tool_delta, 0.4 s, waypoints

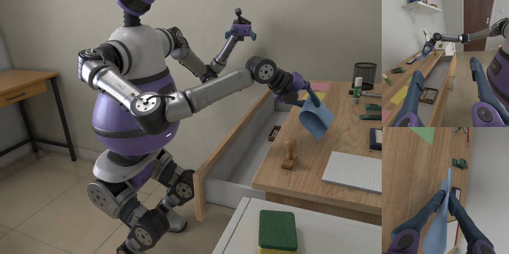R 338 346 884, 78 60 16, 61 -68 -41, 2. L 197 210 1395, -18 9 -98, -98 -11 17, 100. Camera 594, -3 41 91, 100 8 0

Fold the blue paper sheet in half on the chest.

R497454498490505482504 L500500500
